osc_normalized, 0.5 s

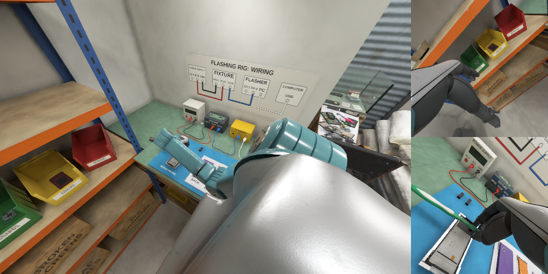R 454 -427 66, 6 0 -100, 1 -100 0, 8, tips 15 35 124, 21 58 125, 4 59 125. L 455 150 250, 0 0 -100, -100 0 0, 96, tips 15 12 123, 21 -106 124, 4 -106 125. Base. Head -59 43. Camera 87 -70 643, 37 -62 -69, -86 -52 0

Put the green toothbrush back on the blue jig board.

[-0.275, -0.514, -0.001, -0.008, 0.072, 0.015, 1.00, 0.005, 0.019, -0.007, 0.000, 0.000, 0.000, 0.000, 0.000, 0.000, 0.000, 0.000, 0.000, 0.000, 0.000, 0.000, -1.00, 0.000, 0.000, 0.000, 0.000, 0.000, 0.000, 0.000, 0.000, 0.000, 0.000, 0.000, 0.000, 0.000, 0.000]
